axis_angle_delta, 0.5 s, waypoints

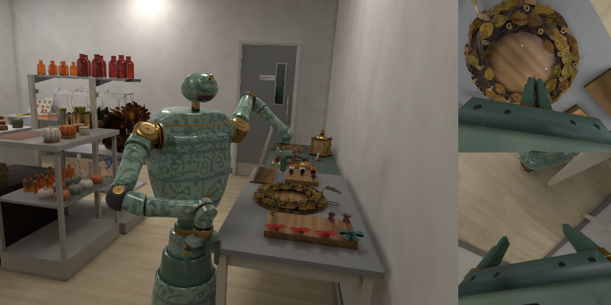R 434 -194 29, 0 0 -100, 0 100 0, 110. L 38 614 180, 1 0 -100, -95 32 -1, 6. Base. Camera 1323 -789 683, -77 60 -22, 61 79 4

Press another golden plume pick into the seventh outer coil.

right position: 0.0 0.0 0.0
left position: -12.0 1.3 -3.2; rotation: 0.00 0.01 1.00 45.6; gripper: 0.5
base: 0.0 0.0 0.0
